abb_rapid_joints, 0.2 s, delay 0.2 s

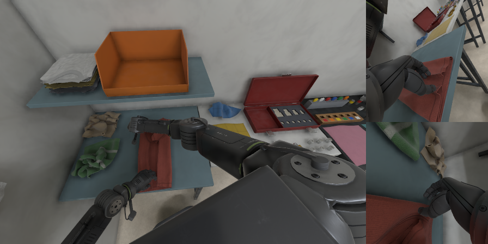R joints 56 -1 -81 40 27 -40 17, 644 9 819, 21 -32 -92, 77 63 -5, 27, tips 12 19 105, 18 59 105, 3 59 105, -10 60 102, -24 62 92. L joints 1 37 -47 113 44 -35 -25, 333 27 818, 11 -24 -96, -40 88 -27, 25, tips 13 -20 105, 17 -58 106, 3 -58 106, -11 -59 102, -23 -61 92. Torso joints 812. Base. Head -26 52. Camera 122 -32 1476, 56 -27 -78, -43 -90 0
T_ROB_R: MoveAbsJ [55.8,-1.3,-80.6,40.3,26.6,-40.0,16.7], vmax, fine, tool0;
T_ROB_R: g_MoveTo 27.2;
T_ROB_R: Set_thumb [12.5,19.5,104.6];
T_ROB_R: Set_index [17.8,59.3,105.1];
T_ROB_R: Set_middle [3.5,59.3,105.0];
T_ROB_R: Set_ring [-10.3,59.9,102.2];
T_ROB_R: Set_little [-23.5,61.7,91.9];
T_ROB_L: MoveAbsJ [0.8,36.6,-47.2,113.0,44.0,-35.4,-24.9], vmax, fine, tool0;
T_ROB_L: g_MoveTo 25.4;
T_ROB_L: Set_thumb [12.6,-20.2,104.8];
T_ROB_L: Set_index [17.3,-58.1,105.8];
T_ROB_L: Set_middle [3.3,-58.3,105.5];
T_ROB_L: Set_ring [-10.8,-58.7,102.5];
T_ROB_L: Set_little [-23.1,-60.7,91.9];
Set_torso [812.0];
Set_base [0.0,0.0,0.0];
Set_head [-25.7,51.5];

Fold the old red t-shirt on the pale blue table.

T_ROB_R: MoveAbsJ [52.3,10.2,-75.7,62.1,18.9,-48.2,33.8], vmax, fine, tool0;
T_ROB_R: g_MoveTo 29.0;
T_ROB_R: Set_thumb [12.5,18.5,104.6];
T_ROB_R: Set_index [17.8,60.3,105.1];
T_ROB_R: Set_middle [3.5,60.2,105.0];
T_ROB_R: Set_ring [-10.2,60.0,102.1];
T_ROB_R: Set_little [-23.5,62.7,91.9];
T_ROB_L: MoveAbsJ [-5.7,28.9,-39.1,119.5,25.6,-46.2,-10.2], vmax, fine, tool0;
T_ROB_L: g_MoveTo 29.6;
T_ROB_L: Set_thumb [12.6,-18.1,104.8];
T_ROB_L: Set_index [17.3,-60.1,105.8];
T_ROB_L: Set_middle [3.3,-60.5,105.5];
T_ROB_L: Set_ring [-10.8,-60.7,102.5];
T_ROB_L: Set_little [-23.1,-62.2,91.9];
